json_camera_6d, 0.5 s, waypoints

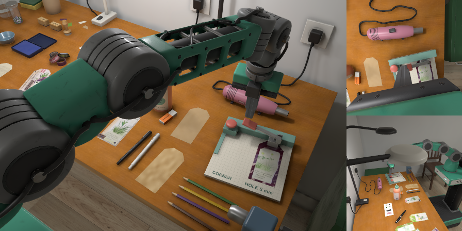R 211 -9 860, 4 65 76, 91 29 -30, 0. Camera 1467, -2 -70 -72
{"arm": {"position": [0.211, -0.009, 0.860], "rotation": [0.410, -0.708, 0.575, 0.911, 0.287, -0.296], "gripper": 0.000}}

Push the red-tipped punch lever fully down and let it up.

{"arm": {"position": [0.211, 0.000, 0.869], "rotation": [0.410, -0.709, 0.575, 0.911, 0.287, -0.296], "gripper": 0.000}}
